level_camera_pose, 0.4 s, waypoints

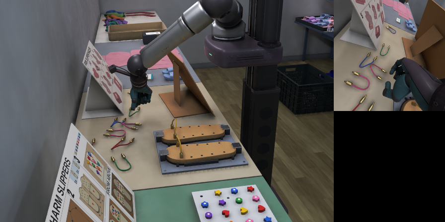R -155 589 1310, -19 98 -11, 18 15 97, 12, tips 17 28 107, 17 66 108, 6 44 74, -10 40 66, -21 39 59. Base. Camera 689, -2 42 91, 100 4 0
R461647577481598489518515597012t500500500i500500500m500500500r500500500l500500500 B500500500

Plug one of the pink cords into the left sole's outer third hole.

R441655582456590503482488598012l499500500
